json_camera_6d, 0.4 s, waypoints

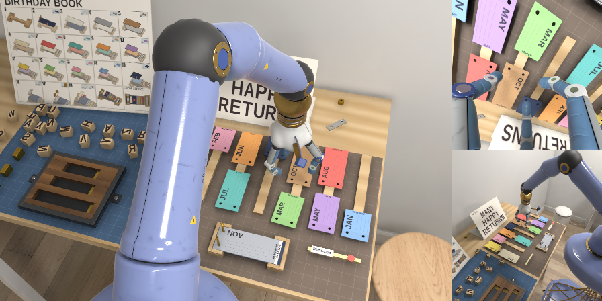R 144 27 1024, 7 63 78, -92 -26 29, 63, tips 0 -54 147, 28 16 146, -28 16 147. Base. Camera 896, -7 -62 -78
{"arm": {"position": [0.144, 0.027, 1.024], "rotation": [-0.381, 0.736, -0.559, -0.922, -0.258, 0.289], "gripper": 0.063, "thumb": [0.000, -0.054, 0.147], "index": [0.028, 0.016, 0.146], "middle": [-0.028, 0.016, 0.147]}, "base": [0.000, 0.000, 0.000]}

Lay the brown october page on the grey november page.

{"arm": {"position": [0.164, 0.024, 1.056], "rotation": [-0.299, 0.760, -0.577, -0.951, -0.189, 0.245], "gripper": 0.063, "thumb": [0.000, -0.054, 0.147], "index": [0.028, 0.015, 0.146], "middle": [-0.028, 0.016, 0.146]}, "base": [0.000, 0.000, 0.000]}
